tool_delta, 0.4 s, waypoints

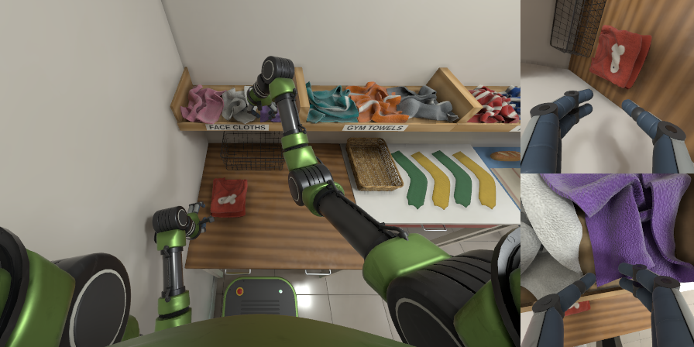R 16 549 635, 15 94 29, 99 -14 -5, 32, tips 0 -25 145, 12 24 147, -12 24 146. L -238 773 300, 3 73 68, 25 66 -71, 40, tips 0 29 146, 12 -28 147, -12 -28 147. Base. Head 0 57. Camera 1769, 0 84 54, 100 0 0

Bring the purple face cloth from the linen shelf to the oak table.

R496498516500500500501t500500500i500500500m500500500 L500500500500500500499t500500500i500499500m500500500 B500500500 E500500
